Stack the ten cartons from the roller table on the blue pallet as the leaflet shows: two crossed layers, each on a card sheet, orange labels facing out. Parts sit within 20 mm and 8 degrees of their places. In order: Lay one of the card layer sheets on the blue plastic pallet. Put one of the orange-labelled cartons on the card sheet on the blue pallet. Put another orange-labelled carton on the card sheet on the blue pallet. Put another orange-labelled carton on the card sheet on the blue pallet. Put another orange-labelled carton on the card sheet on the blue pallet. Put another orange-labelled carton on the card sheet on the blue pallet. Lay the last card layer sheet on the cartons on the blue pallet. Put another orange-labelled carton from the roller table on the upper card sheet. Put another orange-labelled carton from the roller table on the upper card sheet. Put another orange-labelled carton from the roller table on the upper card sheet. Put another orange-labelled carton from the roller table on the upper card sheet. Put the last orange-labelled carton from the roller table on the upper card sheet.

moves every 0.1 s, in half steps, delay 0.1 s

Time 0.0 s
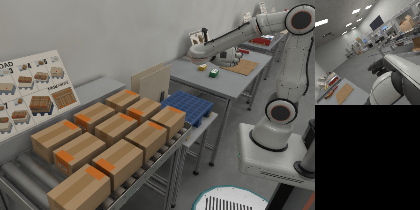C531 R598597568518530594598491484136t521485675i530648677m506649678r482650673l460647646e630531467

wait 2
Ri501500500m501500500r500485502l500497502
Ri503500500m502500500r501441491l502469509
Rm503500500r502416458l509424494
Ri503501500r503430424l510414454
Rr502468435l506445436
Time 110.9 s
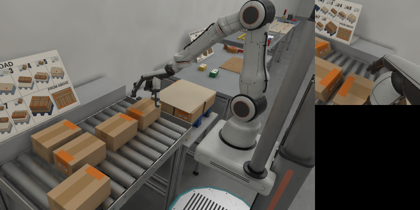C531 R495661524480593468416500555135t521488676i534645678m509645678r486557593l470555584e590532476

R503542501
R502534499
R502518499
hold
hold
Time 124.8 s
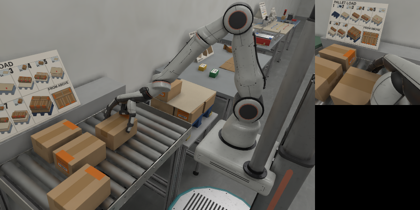C531 R465668480472588461417499556111t520502677i534634678m509634678r486558583l470558575e577535469

R509434510r500501497l500501497
R522438529
R532446548t503533499r499502498
R543452568
R553456580
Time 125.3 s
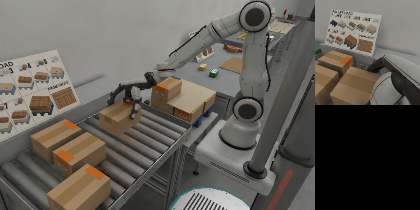C531 R471653489472588461418499557111t521502677i534634678m509634678r486560580l469559572e590531466

R557458587
R558462589
R556466589
R556468589
R556470589501500497500
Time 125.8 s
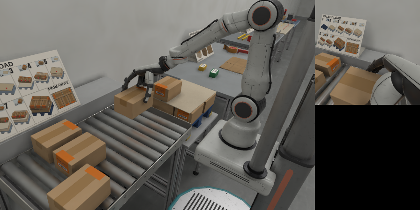C531 R486643513471587460417499556111t521502677i534634678m509634678r486560580l469559572e597530466

R558472591
R559472592
R556474591
R556476591
R558476591
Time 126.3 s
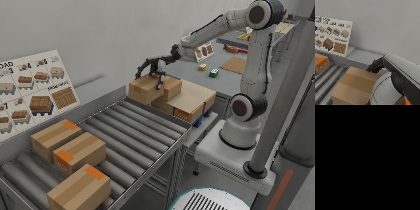C531 R501636537472587460418499557111t521502677i534634678m509634678r486560580l469559572e597531471

R559478592
R557478593
R556480591
R556480591
R558482591
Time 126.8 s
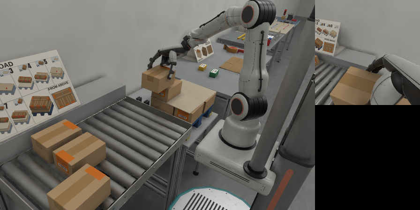C531 R516631562472587460417499556111t521502677i534634678m509634678r486560580l469559572e596533484

R558484591
R556486589t504533500m499483499r500501499
R556486591
R558488589
R558490589502502499500
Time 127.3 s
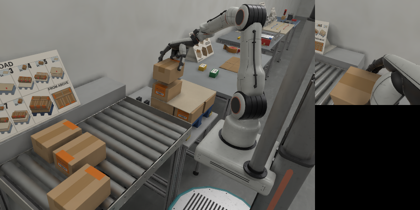C531 R532628587472587460417499556111t522501677i533634678m508634678r486561579l469559572e597540501

R555492587
R554494584
R551498580
R547500575t501533499
R543506568
